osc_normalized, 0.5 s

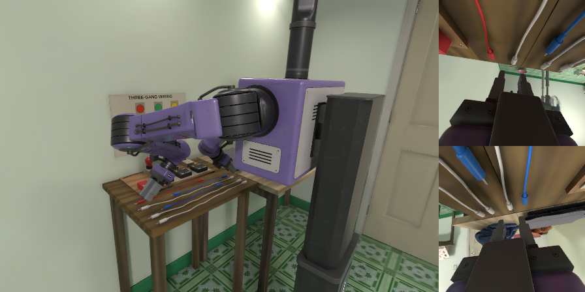R 427 -216 55, -10 -70 -71, 99 -14 0, 30. L 488 222 55, 9 69 -72, -99 13 0, 30. Base. Camera -231 648 498, 62 -73 -29, -75 -66 3

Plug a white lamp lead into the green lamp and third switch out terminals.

[0.004, 0.009, -0.015, -0.010, 0.001, 0.000, 0.36, -0.001, -0.007, -0.012, 0.009, -0.001, 0.000, 0.36, 0.000, 0.000, 0.000]
